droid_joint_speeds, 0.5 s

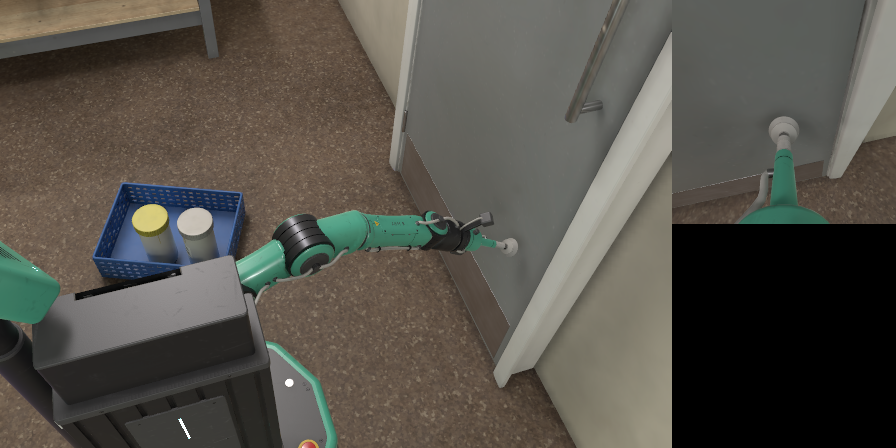R joints 79 41 22 59 -79 10 -85, 160 -765 479, -2 -84 -55, -99 10 -13, 40. Torso joints 164. Camera -516 -104 1684, 57 -19 -80, -30 -95 2

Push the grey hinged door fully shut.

[0.02, 0.21, -0.28, 0.04, 0.18, -0.05, -0.23, 0.00, 0.000]
